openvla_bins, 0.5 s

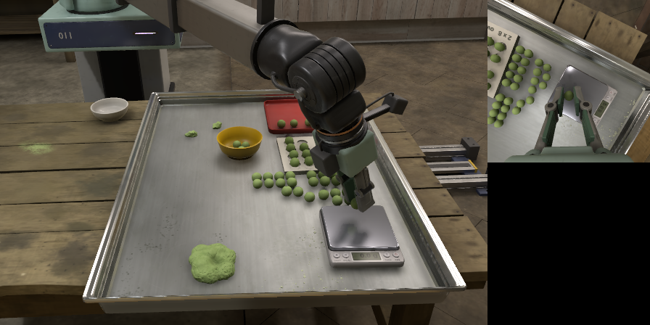R 174 50 726, 33 69 65, 51 46 -73, 17. Camera 494, -2 -85 -53

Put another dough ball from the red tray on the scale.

128 139 130 129 129 129 59
